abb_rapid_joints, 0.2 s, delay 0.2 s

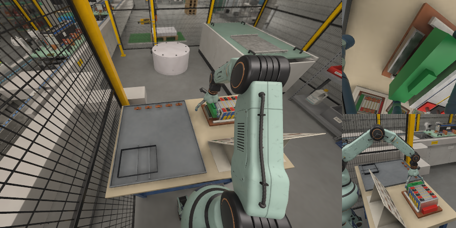R joints 13 43 83 -1 49 78, 565 -144 86, 0 -3 -100, 0 -100 3, 142, tips 0 -84 143, 85 43 137, -84 42 138. Torso joints 319. Base. Camera 45 199 705, 63 -9 -77, -14 -99 0
MoveAbsJ [13.4,43.3,82.9,-1.2,49.5,77.6], vmax, fine, tool0;
g_MoveTo 142.1;
Set_thumb [0.0,-83.8,143.0];
Set_index [84.9,42.7,137.1];
Set_middle [-84.0,42.2,138.3];
Set_torso [318.5];
Set_base [0.0,0.0,0.0];

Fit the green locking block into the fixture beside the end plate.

MoveAbsJ [13.3,44.1,83.1,-3.2,48.4,78.4], vmax, fine, tool0;
Set_thumb [0.0,-83.9,142.9];
Set_index [69.3,39.7,144.0];
Set_middle [-68.5,39.3,145.2];
Set_base [-0.1,0.0,0.0];
